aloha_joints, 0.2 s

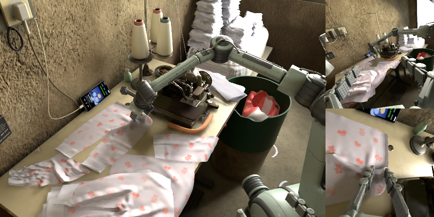R joints 105 50 -115 78 -109 90 81, 645 -481 789, 8 -54 -84, -81 -52 26, 30. L joints 31 42 2 116 -58 74 -39, 468 128 1018, 11 -99 -7, -99 -10 -6, 116. Torso joints 236. Camera 752 368 1536, -19 -74 -65, -97 24 1
[0.538, 0.735, 0.040, 2.030, -1.010, 1.290, -0.675, 1.00, 1.839, 0.869, -2.001, 1.357, -1.907, 1.570, 1.409, 0.26, 0.236]

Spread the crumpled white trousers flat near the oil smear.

[0.538, 0.735, 0.040, 2.030, -1.010, 1.290, -0.675, 1.00, 1.866, 0.905, -1.986, 1.404, -1.909, 1.573, 1.424, 0.26, 0.236]
